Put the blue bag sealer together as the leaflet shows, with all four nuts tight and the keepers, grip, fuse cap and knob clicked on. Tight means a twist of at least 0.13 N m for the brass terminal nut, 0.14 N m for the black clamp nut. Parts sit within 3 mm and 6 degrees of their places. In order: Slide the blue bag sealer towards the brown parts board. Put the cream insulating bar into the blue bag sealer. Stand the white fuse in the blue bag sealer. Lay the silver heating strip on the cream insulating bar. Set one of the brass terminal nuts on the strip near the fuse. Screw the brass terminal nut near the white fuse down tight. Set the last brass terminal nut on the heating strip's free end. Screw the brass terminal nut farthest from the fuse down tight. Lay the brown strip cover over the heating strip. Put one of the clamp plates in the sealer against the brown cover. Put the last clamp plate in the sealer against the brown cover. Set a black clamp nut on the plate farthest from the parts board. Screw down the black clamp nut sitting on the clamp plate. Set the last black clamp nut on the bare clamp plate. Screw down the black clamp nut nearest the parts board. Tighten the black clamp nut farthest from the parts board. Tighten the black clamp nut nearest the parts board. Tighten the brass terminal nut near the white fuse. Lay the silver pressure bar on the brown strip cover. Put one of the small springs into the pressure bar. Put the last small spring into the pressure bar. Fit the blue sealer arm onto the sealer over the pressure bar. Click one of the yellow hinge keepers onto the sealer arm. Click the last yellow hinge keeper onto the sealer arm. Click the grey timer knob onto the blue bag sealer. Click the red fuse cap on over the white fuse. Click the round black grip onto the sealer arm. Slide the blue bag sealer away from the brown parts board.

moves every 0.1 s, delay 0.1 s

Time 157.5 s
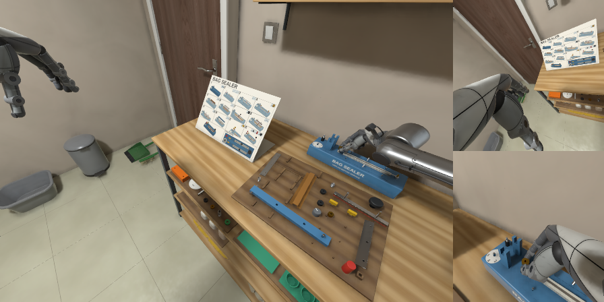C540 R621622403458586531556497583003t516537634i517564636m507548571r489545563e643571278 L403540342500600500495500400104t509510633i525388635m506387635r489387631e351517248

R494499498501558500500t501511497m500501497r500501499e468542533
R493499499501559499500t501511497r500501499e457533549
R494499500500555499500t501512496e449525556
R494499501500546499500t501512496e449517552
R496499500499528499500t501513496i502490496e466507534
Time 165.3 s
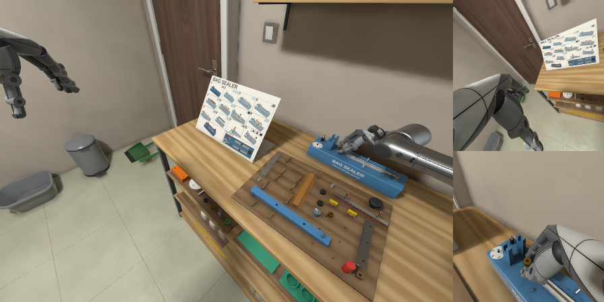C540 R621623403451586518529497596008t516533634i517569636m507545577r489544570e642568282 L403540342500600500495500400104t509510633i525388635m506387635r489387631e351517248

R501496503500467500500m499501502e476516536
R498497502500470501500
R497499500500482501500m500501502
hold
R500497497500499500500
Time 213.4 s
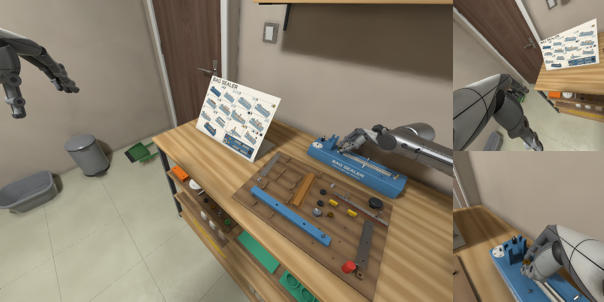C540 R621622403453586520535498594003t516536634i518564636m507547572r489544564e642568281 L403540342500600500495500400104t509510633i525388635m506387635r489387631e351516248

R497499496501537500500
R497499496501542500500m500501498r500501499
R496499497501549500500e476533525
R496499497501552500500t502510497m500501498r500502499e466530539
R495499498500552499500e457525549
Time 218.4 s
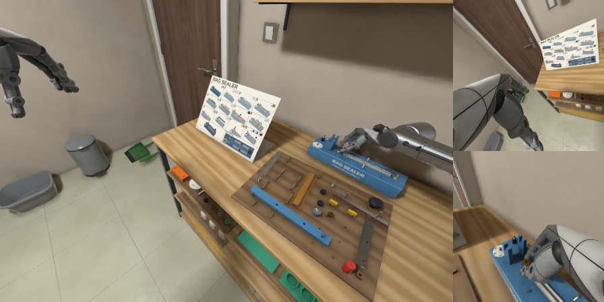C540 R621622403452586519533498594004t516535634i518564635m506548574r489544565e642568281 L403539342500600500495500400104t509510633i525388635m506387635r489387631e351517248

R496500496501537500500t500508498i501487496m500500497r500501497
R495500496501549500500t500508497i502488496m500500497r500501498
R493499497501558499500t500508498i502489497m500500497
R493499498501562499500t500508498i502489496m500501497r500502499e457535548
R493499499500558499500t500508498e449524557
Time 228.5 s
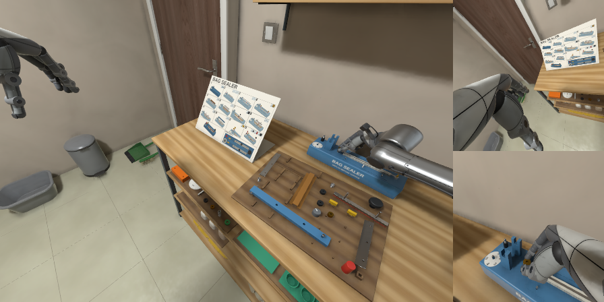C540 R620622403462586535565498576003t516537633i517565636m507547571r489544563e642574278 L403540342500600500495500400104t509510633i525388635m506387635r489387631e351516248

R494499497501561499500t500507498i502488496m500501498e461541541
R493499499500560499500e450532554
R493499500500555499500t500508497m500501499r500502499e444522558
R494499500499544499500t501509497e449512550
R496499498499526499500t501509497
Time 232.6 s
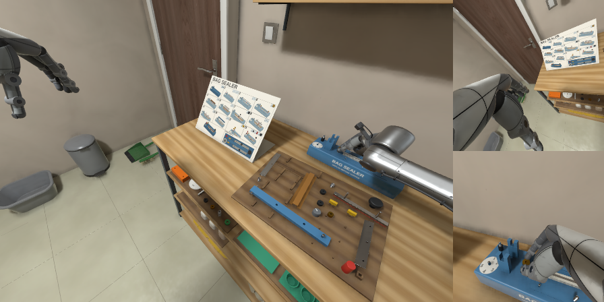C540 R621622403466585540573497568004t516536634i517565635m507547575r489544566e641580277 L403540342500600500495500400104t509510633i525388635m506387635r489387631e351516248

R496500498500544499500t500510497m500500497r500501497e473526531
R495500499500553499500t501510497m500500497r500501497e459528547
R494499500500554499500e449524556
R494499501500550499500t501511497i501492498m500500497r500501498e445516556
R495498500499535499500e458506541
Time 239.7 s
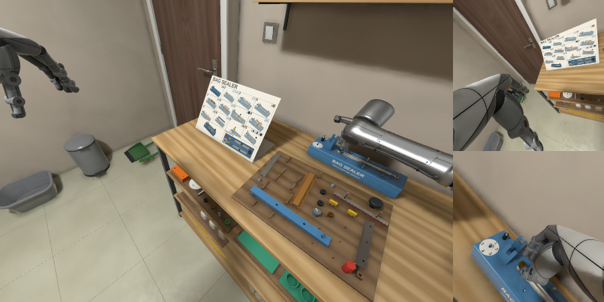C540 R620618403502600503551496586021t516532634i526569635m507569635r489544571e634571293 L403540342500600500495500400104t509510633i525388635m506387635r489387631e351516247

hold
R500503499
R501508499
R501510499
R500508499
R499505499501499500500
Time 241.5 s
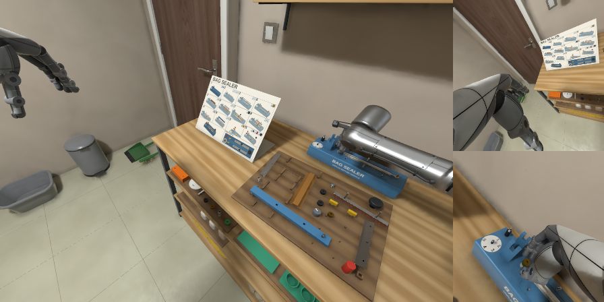C540 R620622403502600504550496586021t516532634i526569635m507569635r489544571e634573293 L403540342500600500495500400104t509510633i525388635m506387635r489387631e351516248

Ri500495500m500496500
Rt500503500i500495500m500496500
Rt500498500i500495500m500496500
Ri500495500m500496500
Rt500499500i500499500m500501500
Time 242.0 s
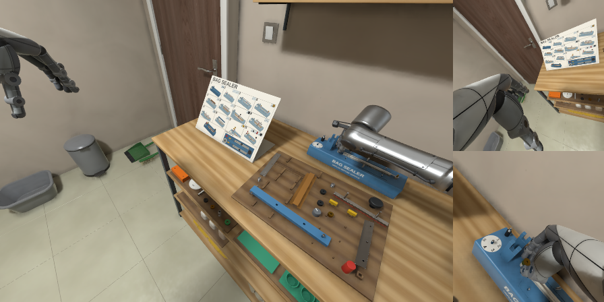C540 R620622403502600504550496586012t516535634i526563636m507563635r489544571e634573293 L403540342500600500495500400104t509510633i525388635m506387635r489387631e351516248

R500499499t501512497i499495498m500496498r500500499
Rt502523492i497490495m499491495r500500497
Rt503530488i497486493m499486493
R500498499500504500500t503528489i497486494m499488494r500500497
R500498499500511500500t501520493i498490496m500492496r500500497e494500508
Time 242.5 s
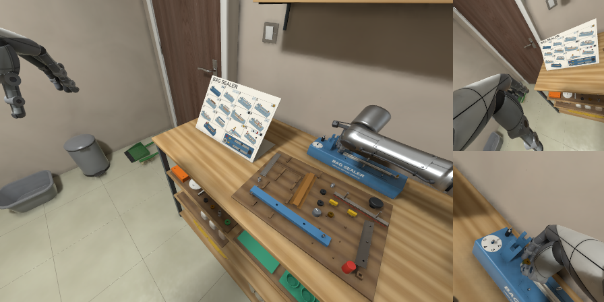C540 R620622403502600504550496586007t516537633i526560635m507561634r489544568e634573293 L403540342500600500495500400104t509510633i525388635m506387635r489387631e351516248

R500498500500517500500t501520493r500500497
R500498500500522500500t501522492i497489496m499491496r500500497
R500498500500524499500t502525490i497488495m499490495r500501497
R500499500500525499500t502528488i497486494m499488494r500501497
R500499499500525500500t502527488r500501497
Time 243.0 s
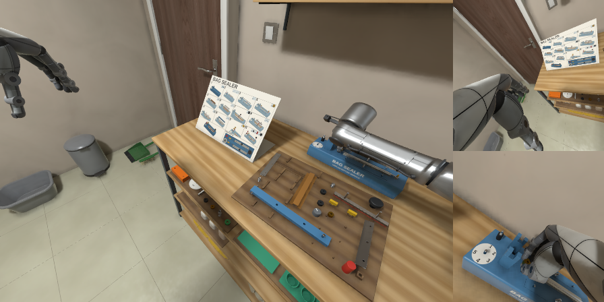C540 R620622403503600503579496561007t516537634i525560635m507561634r489545563e627576301 L403540342500600500495500400104t509510633i525388635m506387635r489387631e351516248

R500498499500525500500t502527488
R500498500500524499500t502527489r499501499e477501523
R500498500500522499500t502527489r499502499
R500498499500517500500t502527489
Rt502527489
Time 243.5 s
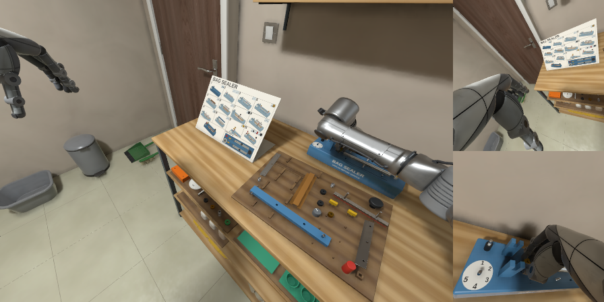C540 R620622403504600502596496529007t516538633i526560635m506562634r489547560e619577308 L403540342500600500495500400104t509510633i525388635m506387635r489387631e351516247

Rt501527489
Rt501527489
Rt501527489
Rt500514495i498493497m500494497
Rt500499500i500499500m500499500
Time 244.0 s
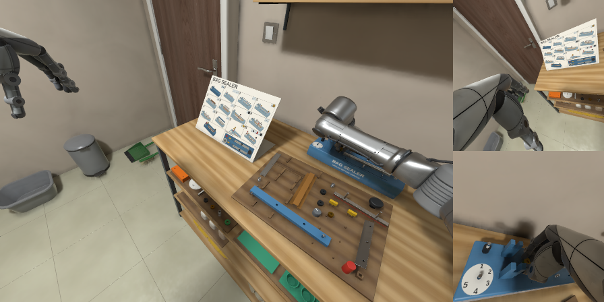C540 R620622403504600502597496525007t517538633i526560635m506561634r488547560e617577309 L403540342500600500495500400104t509510633i525388635m506387635r489387631e351516247

R501499499500500500500i500501500m500501500
R501499499500499500500
R500499499500492500500t500500499i500501500m500501500
R500499499500481500500i500501500m500501500
R501499499500470500500t499497500i500504500m500505500
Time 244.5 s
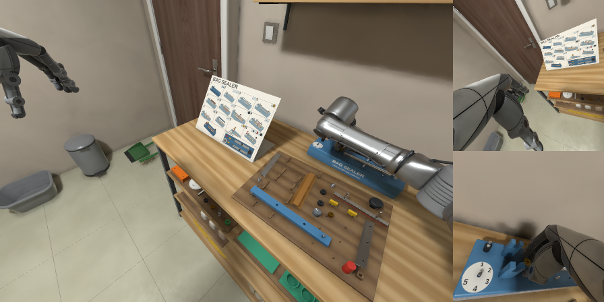C540 R620622403504600502593496537012t516535633i526562635m506564635r488547560e620577307 L404540342500600500495500400104t509510633i525388635m506387635r489387631e351516247

R501499498500462500500e529492472
R501499498501459500500
R501499497501462501500i500503500r500498504
R501499498500472501500r500499505
R500499499501486501500r500499506
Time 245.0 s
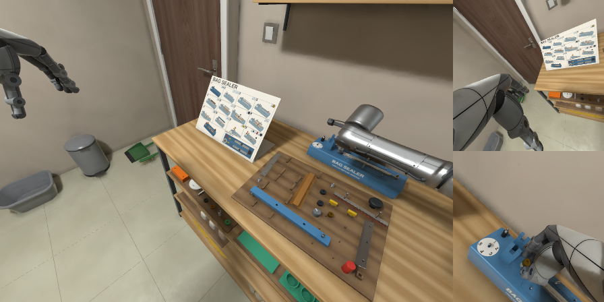C540 R620622403503600503553496584019t516532634i526568635m506568635r489545563e633573294 L403540342500600500495500400104t509510633i525388635m506387635r489387631e351516248

Ri499501500m500501500r501499506
hold
Ri500501500r500499503
Rt500502501i500498501m500497501r500499503
Rt500503501i500496501m500496501r500499502
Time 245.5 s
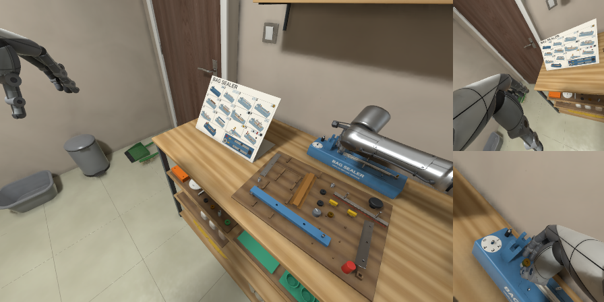C540 R620622403502600504550495586020t516532634i525569635m506569635r489544570e634573293 L403540342500600500495500400104t509510633i525388635m506387635r489387631e351516247

Rt501504500i500495500m500495500
Rt501505500i500493500m500494500
Rt500501500i500493500m500495500
Ri500493500m500495500
Rt501514496i499493497m500494497r500500499
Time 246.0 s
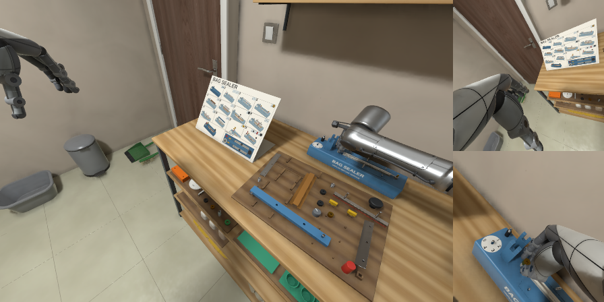C540 R620622403502600504550495586011t516535635i526561637m506562636r489543572e634573293 L403540342500600500495500400104t509510633i525388635m506387635r489387631e351516247

Rt503528489i497488494m499489493r500500497
Rt505537482i496484491m499484490r500500497
Rt504536483r500500497
R501498500500504500500t504535483i496483492m500484491r500500497
R501498500500510500500t504534484r500500497
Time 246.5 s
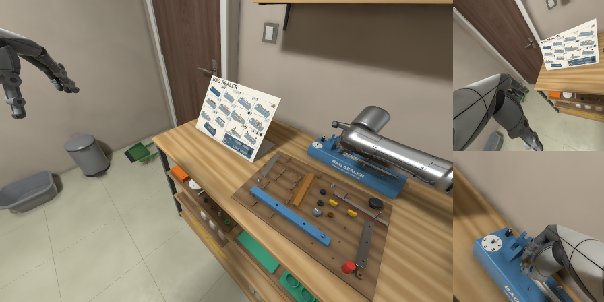C540 R620623403502600504550495586006t517538634i526560635m507561635r489543568e634573293 L403540342500600500495500400104t509510633i525388635m506387635r489387631e351516247

R500498500500517500500t504535483r500500497
R499498500500522500500t504535483m495483491r500501497
R499498500500524500500t505536483i496483493m495482491r500501497e484503519
R500498500500525500500t505535483r500501497
R502499499500526499500t504533484i496487494m500480489r500501498
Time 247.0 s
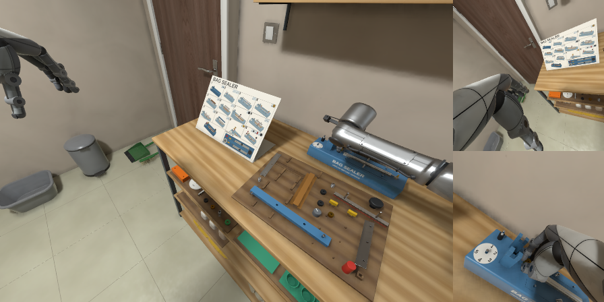C540 R620622403503600503579496561005t517539634i526555634m509564636r489545562e627575300 L403540342500600500495500400104t509510633i525388635m506387635r489387631e351516247

R501499498500525499500t504531486i496492496m496480489r500501498
R501499498500524500500t504529487i497493497r500501499
R502498497499522500500t504530486m493477488r500501499
R502498496499516500500t504533484i498492496m494475486
R502499496500508499500t504533484i498493497
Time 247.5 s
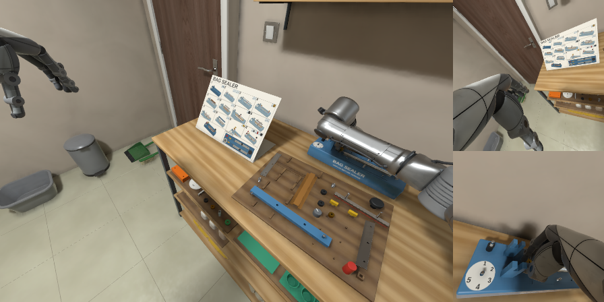C541 R620622404503600502596496529004t517540633i524554633m511566636r489546560e619577307 L404540341500600500495500400104t509510633i525388635m506387635r489387631e351516247

Rt504532484i499494497m494474485
Rt504532485i499495498
Rt504531485i499496498m496473485
Rt502516494i499499500m498486494
Rt500499500i500501500m500499500
Rm501500500
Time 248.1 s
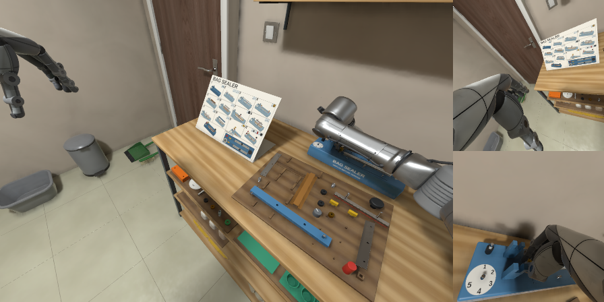C541 R620622404504600503597495526003t517540633i524553633m509566637r489546560e618578308 L404540341500600500495500400104t509510633i525388635m506387635r489387631e351516246

Ri500501500m500500499
Rt500500499i500501500m500500499
Ri500502500m499500499
Rt499496499i500506500m500504499r500500501
R503499496499501500500t499492501i502515502m499505499r500498505
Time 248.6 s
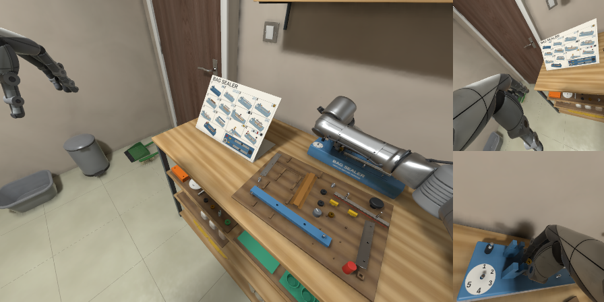C541 R620622404504600502597496525009t517537633i525555632m509570636r489546560e617578309 L404540341500600500495500400104t509510633i525388635m506387635r489387631e351516246

Rt498491501i502518502m498503499r500499506
Rt499492501i500517502m498499499r500499506
Rt500499501i499505501r500499506
Rt500502501i499498501m500498500
Rr500499503
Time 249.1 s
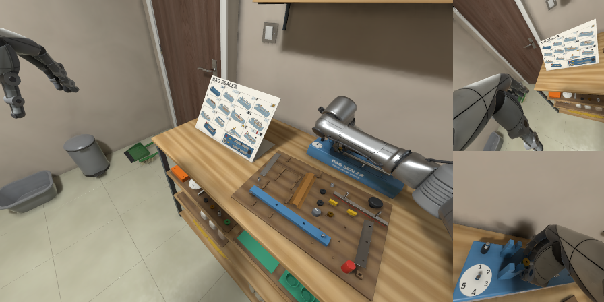C540 R620622403504600501597496524028t515529634i526574635m507571635r489544569e617578310 L403540342500600500495500400104t509510633i525388635m506387635r489387631e351516247

Ri500497500
R500494498
R500486497500499500500
R496483489500492500500e514491490
R488487473500480500500e532493471
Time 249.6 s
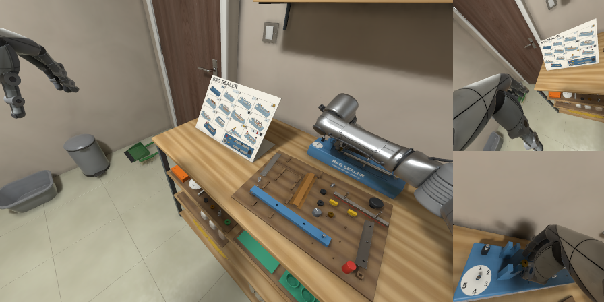C541 R619618402504600502596496528023t515531635i526570635m507570635r489543571e620576308 L404540342500600500495500400104t509510633i525388635m506387635r489387631e351516247

R482494459500470500500e542496457
R479499452500465500500e543496449
R477502451499464500500e538493449
R477504451499464501500e534488448
R476505451499464501500
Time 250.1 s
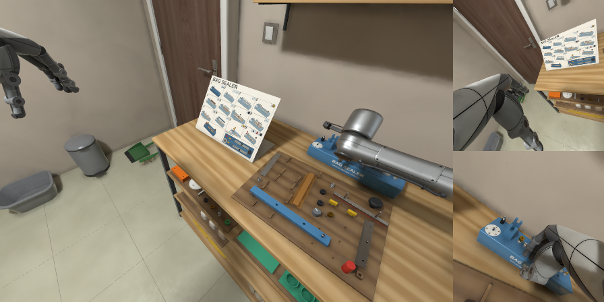C540 R610617382505600504569494572023t515531635i526570635m507570635r489543571e637574289 L403540342500600500495500400104t509510633i525388635m506387635r489387631e351516248

R476506451499463501500
R477507451499464501500
R477508451499464501500
R477508451498463501500
R476509451498463501500
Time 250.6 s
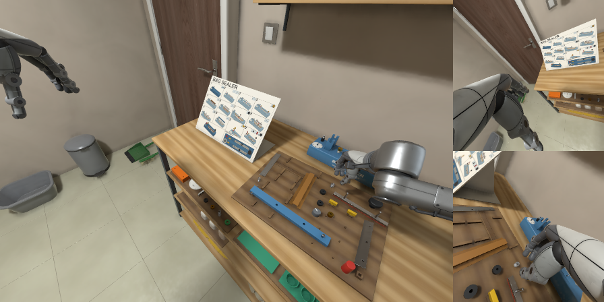C540 R597621355502600505504495600023t515531635i526570635m507570635r489543571e651561259 L403540342500600500495500400104t509510633i525388635m506387635r489387631e351516248

R477510453499465501500
R478511454499466501500
R482510461499471501500
R487510472499479501500
R492507484499488501500
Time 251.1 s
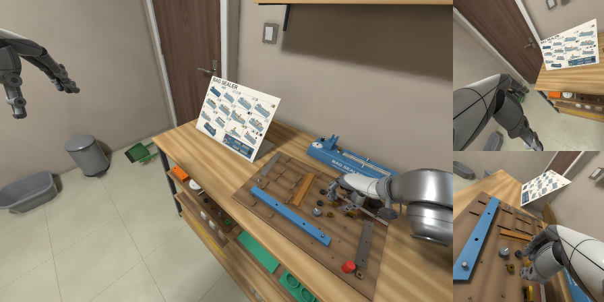C540 R587626336500600505455496589023t515531635i526570635m507570635r489543571e653550248 L403540342500600500495500400104t509510633i525388635m506387635r489387631e351517248

R497504493
hold
hold
hold
R499503501500499501500
R498507502
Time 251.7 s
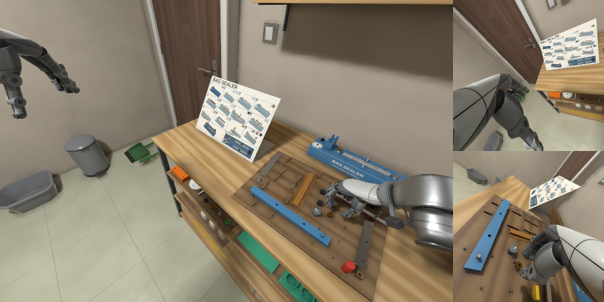C540 R586628333499600504449496586023t515531635i526570635m507570635r489543571e653548246 L403540342500600500495500400104t509510633i525388635m506387635r489387631e351517248

R498510503499499501500
R499512502
R499512501500499501500
R499513499e501509503
R500511498
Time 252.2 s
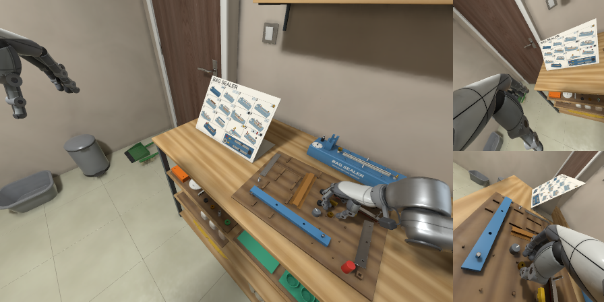C540 R585633335498600503448496585023t515531635i526570635m507570635r489543571e653554248 L403540342500600500495500400104t509510633i525388635m506387635r489387631e351517248

R500509499
R500505499
hold
hold
Rt501504500i500496500m500497500
Rt501506500i500495500m500495500
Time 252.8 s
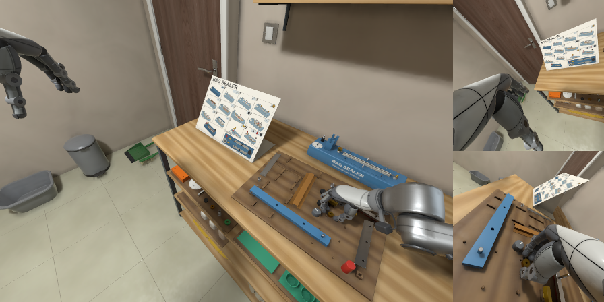C540 R585637335497600503448496585023t515531635i526570635m507570635r489543571e653556249 L403540342500600500495500400104t509510633i525388635m506387635r489387631e351517248

Rt501506500i500495500m500495500
Rt501506500i500495500m500495500
Rt501506500i500495500m500495500
Rt500502499i500499499m500499499
Rt501508497i499496498m499497498r500500499
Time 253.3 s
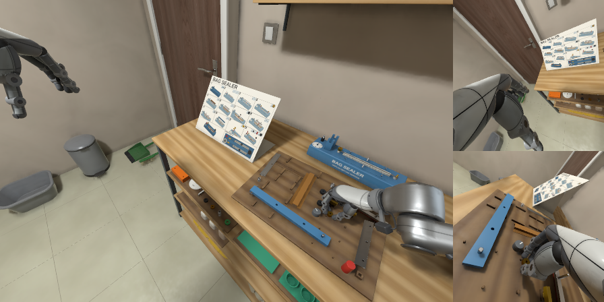C540 R585637335497600503448496585011t516537635i526564636m507564636r489543571e653556249 L403540342500600500495500400104t509510633i525388635m506387635r489387631e351517248

Rt502515494i498493497m499495497r500500497
Rt502518494i498491497m499493497
Rt501516495i498490497m500493497r500500497
R500497499t501515495r500500497
R500493499t501515494r500500497
